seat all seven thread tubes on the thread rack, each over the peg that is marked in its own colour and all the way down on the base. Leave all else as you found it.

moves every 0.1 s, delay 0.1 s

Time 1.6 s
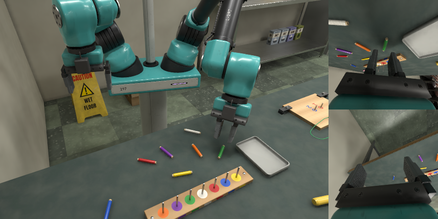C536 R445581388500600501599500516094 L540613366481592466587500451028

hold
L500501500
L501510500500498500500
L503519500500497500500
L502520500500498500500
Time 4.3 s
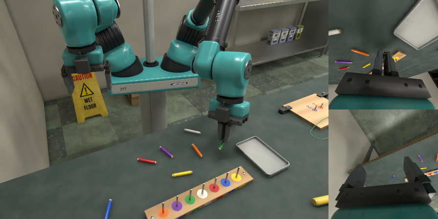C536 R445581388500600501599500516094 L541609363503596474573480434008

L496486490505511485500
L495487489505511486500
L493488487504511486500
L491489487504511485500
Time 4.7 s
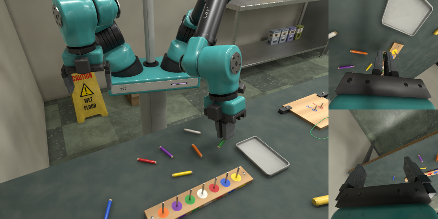C536 R445581388500600501599500516094 L540604359518596478557471423008

L489489486504511485500
L488490485504511485500
L486492484504512485500
L485492484504512486500
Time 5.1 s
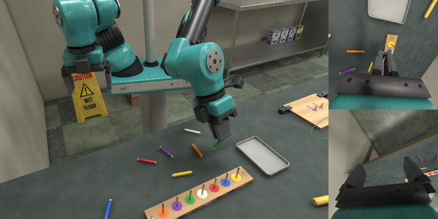C536 R445581388500600501599500516094 L535599353536591478536465413008

L483493484504511486500
L482495484503511485500
L481495483503511485500
L480496483504511485500
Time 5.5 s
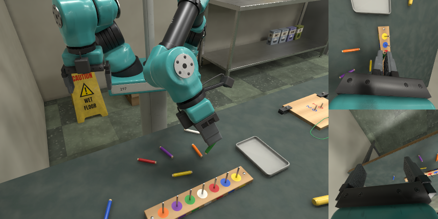C536 R444581388500600501599500516094 L526595346553581474509465407008

L478497483504512485500
L479498484504512486500
L479499485504511486500
L479500486504511485500
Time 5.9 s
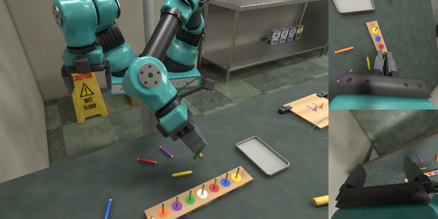C536 R445581388500600501599500516094 L516594339565570469485471405008

L480502487504512485500
L481503488504512486500
L482503489503511486500
L485505491504511485500
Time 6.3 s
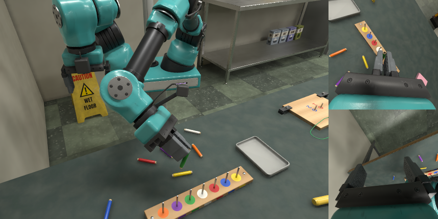C536 R445581388500600501599500516094 L507595334572556460463482409008

L488506492504511485500
L492506495503510488500
L495505498502508491500
L498504499502506493500
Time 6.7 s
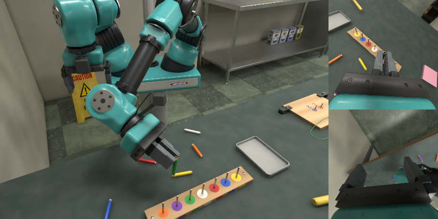C536 R444581388500600501599500516094 L503597331576544452449494414008

L499503499501503496500
L500501499501501498500
hold
hold
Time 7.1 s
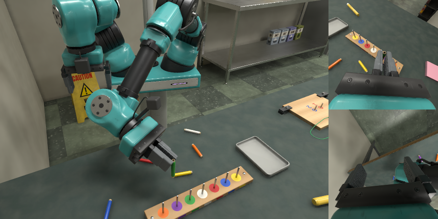C536 R444581388500600501599500516094 L502598331576539448443500418008

hold
hold
L512501493
L523502486
L524504486
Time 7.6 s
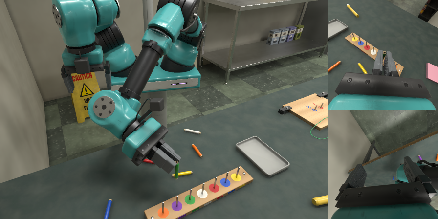C536 R445581388500600501599500516094 L507599328576540449444500417008

L517503489499501500500
L510504493
L504503497
L501503499
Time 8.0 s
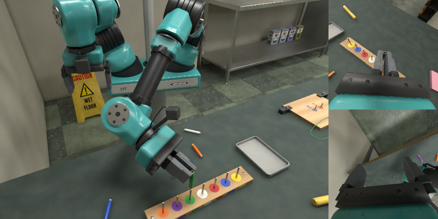C536 R444581388500600501599500516094 L512600324576539448443500418008

L501504500
L500504500
L500504500
hold
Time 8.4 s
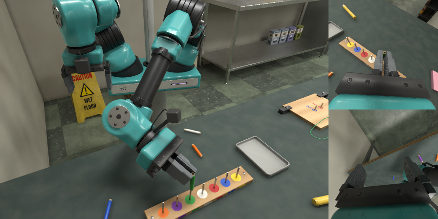C536 R445581388500600501599500516094 L512601324576539447443500418008

hold
L500501500
L500499500
hold
hold
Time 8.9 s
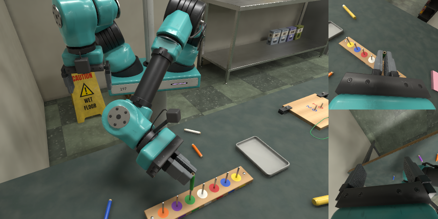C536 R444581388500600501599500516094 L512601324576539448443500418008

L499502500
L499504500
L500503500
hold
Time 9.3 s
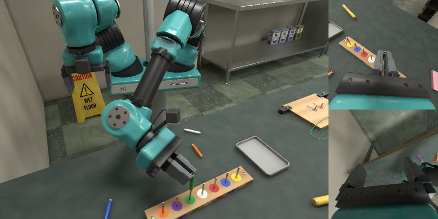C536 R445581388500600501599500516094 L512601324576539447443500418008

hold
hold
L500508500
L500516500
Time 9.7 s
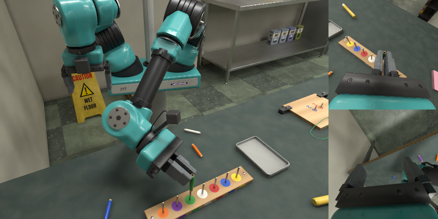C536 R445581388500600501599500516094 L512602324576539448443500418008

L500518500
L500516500
L500513500
L500508500
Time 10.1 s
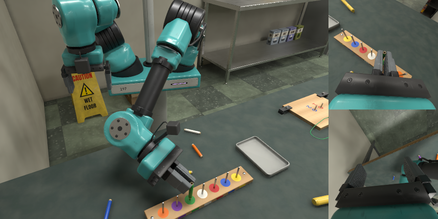C536 R445581388500600501599500516094 L512611324576539448443500418008

L500504500
hold
hold
L500501500500500500510
L500501500500500500507
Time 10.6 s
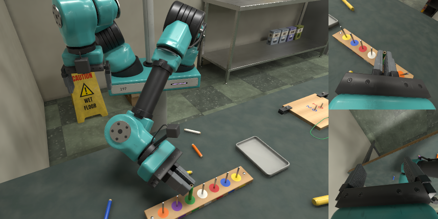C536 R445581388500600501599500516094 L512611324576539447443500418008

hold
hold
hold
hold
L493494505
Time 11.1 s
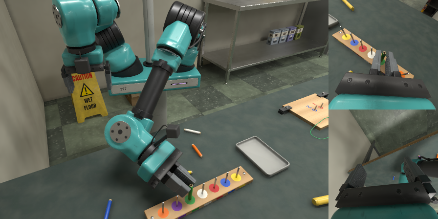C536 R445581388500600501599500516094 L512612324576539447443500418015

L486489509501500501500
L486491511503499507500
L490497511506497514500
L494498512508497518500
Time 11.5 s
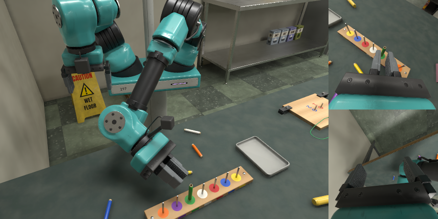C536 R445581388500600501599500516094 L507608328573546450444498417015

L496498514508497518500
L497498515507496518500
L497498516507497518513
L497497517508497518500
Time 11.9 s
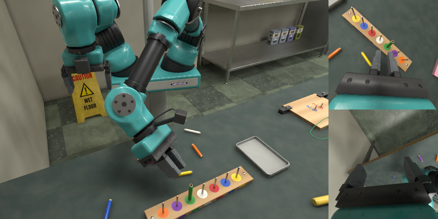C536 R444581388500600501599500516094 L506608335557572462450494414019

L496497517508497517500
L494498517508497518500
L492499516508497518500
L490499515507497517500
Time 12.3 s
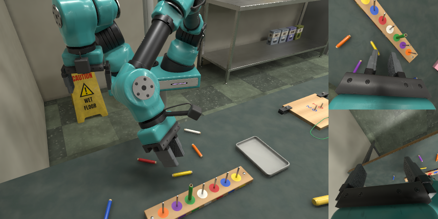C536 R445581388500600501599500516094 L504607343538589474456493411028

L488499515507496518500
L487500514508496518500
L486501513508497518500
L484502512508497517500
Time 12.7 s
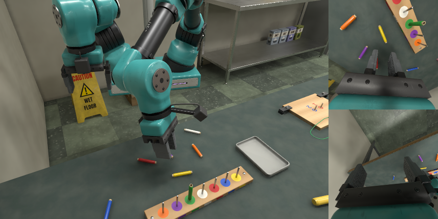C536 R444581388500600501599500516094 L499607348517598486462493408028

L483503511508497517500
L483504509508497518500
L484506507507497518500
L485508505507497518500
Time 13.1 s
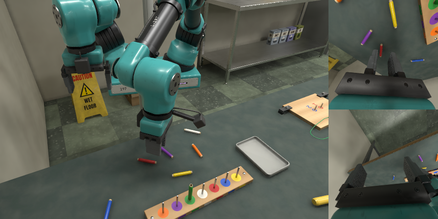C536 R445581388500600501599500516094 L491609354488599499468495405028

L488509504508497517500
L492509502507497515500
L496508501505498512500
L499506500503499508500
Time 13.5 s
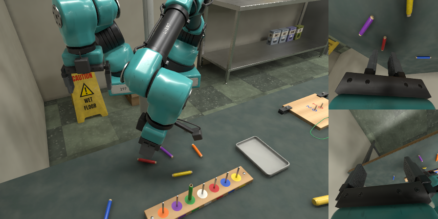C536 R444581388500600501599500516094 L487612355468594508473499404028

L500503500502499505500
L500501500
hold
hold
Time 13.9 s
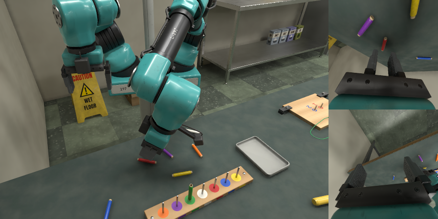C536 R445581388500600501599500516094 L487613355462592510474500403028

hold
L503510500500499500500
L506519500500498500500
L505520500
L501515499500499500500
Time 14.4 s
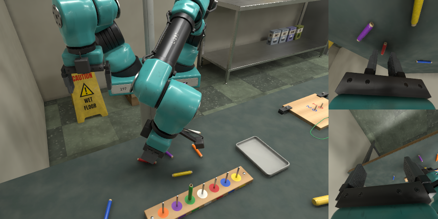C536 R445581388500600501599500516094 L488619355462592509476500403028

L500510500
L500506500
hold
hold
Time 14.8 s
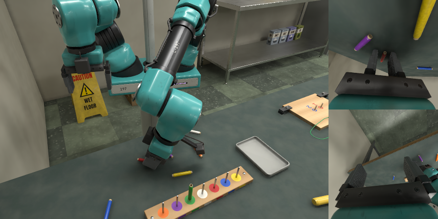C536 R445581388500600501599500516094 L488622355462592509476500403028

hold
L500501500500500500472
hold
hold
hold
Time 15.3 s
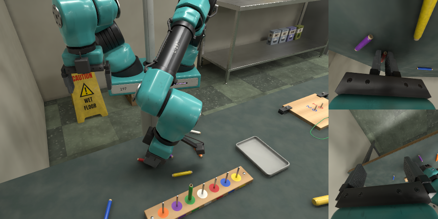C536 R445581388500600501599500516094 L489622355462592510476500403011

hold
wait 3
L499495500
L500488500500500499500
L503480500497502492500
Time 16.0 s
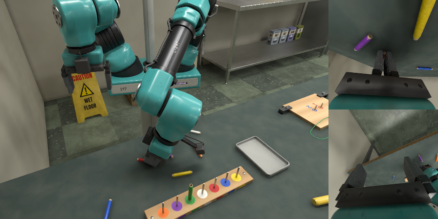C536 R445581388500600501599500516094 L488622355462592509476500403008

L507477499494503486500
L512476499493503483500
L517477498493503482500
L521478497493504482500
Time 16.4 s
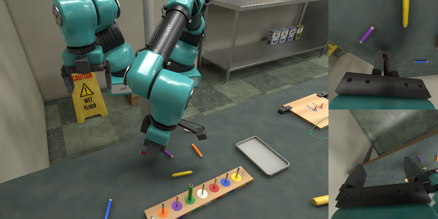C536 R445581388500600501599500516094 L492612354478598503473497404008

L524481495493504482500
L525483494493503482500
L525484494493503482500
L525486493492503482500
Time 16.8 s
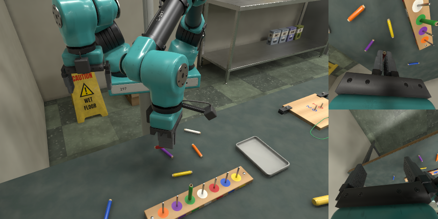C536 R444581388500600501599500516094 L503602351508599490465494406008

L524488492492503482500
L523489491493504482500
L520491491493504482500
L517493490493503482500
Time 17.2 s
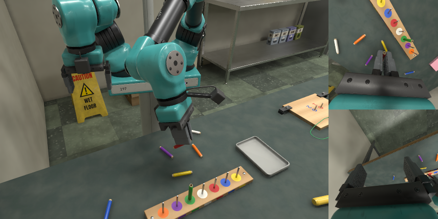C536 R445581388500600501599500516094 L512597348530593479459493409008

L514495490493503483500
L511497490493503483500
L508498490492503482500
L505500491492504482500
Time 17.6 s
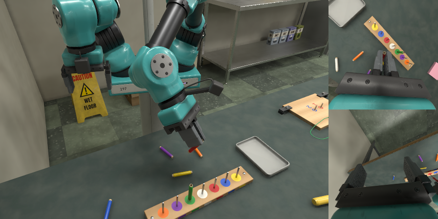C536 R445581388500600501599500516094 L518595343554577465452494412008

L503503492493504483500
L501505492493503483500
L500506494493503483500
L499507496494503485500
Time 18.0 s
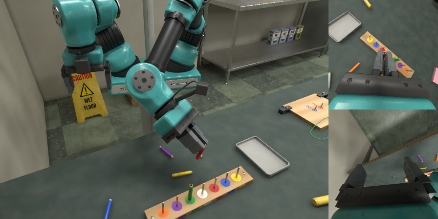C536 R445581388500600501599500516094 L519595339567559455447496415008

L499507498495502487500
L499506499497501491500
L500503500498501495500
L500502500499501498500
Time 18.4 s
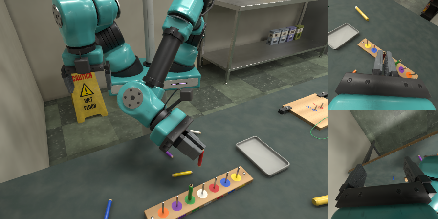C536 R445581388500600501599500516094 L519598338575541448443500418008

hold
hold
hold
hold
L511499493
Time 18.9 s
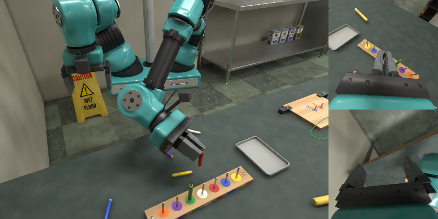C536 R445581388500600501599500516094 L519599338575539447443500418008

L521500486
L521502486
L516502489
L509503494
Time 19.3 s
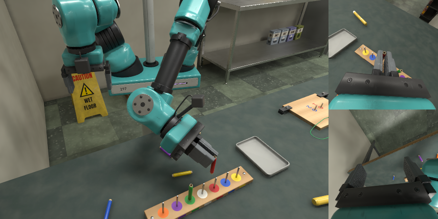C536 R444581388500600501599500516094 L526599333575540448443500418008

L504504497
L501504499
L500504500
L500504500
